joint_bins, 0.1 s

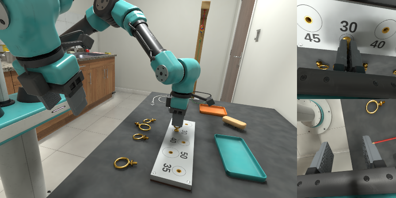R joints -5 22 114 4 45 -87, 520 -225 197, 0 39 -92, 100 0 -1, 57. L joints -16 59 77 -24 53 -150, 739 70 56, 0 0 -100, -5 -100 0, 5. Camera 773 -498 331, -24 91 -33, 96 28 6

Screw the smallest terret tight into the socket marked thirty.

128 128 128 128 128 128 156 128 128 128 128 128 128 59
